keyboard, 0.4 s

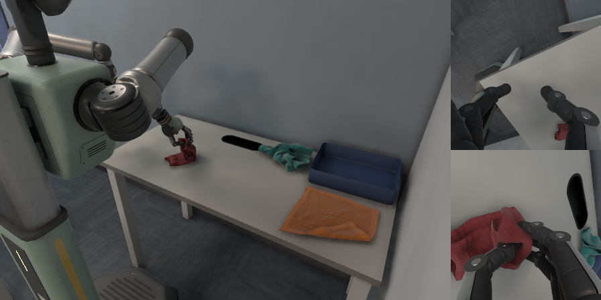R -179 651 1147, 49 83 27, 75 -56 35, 6, tips 0 -15 144, 23 -2 145, 0 9 147, -23 0 145. L -503 591 1243, 0 100 0, 88 0 47, 42, tips 0 31 145, 23 -103 129, 0 -29 147, -23 -103 129. Base. Camera 726, -1 52 85, 100 1 0

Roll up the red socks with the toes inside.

R> d39 r5 w23 i6 q15 l11 x6 L> d1
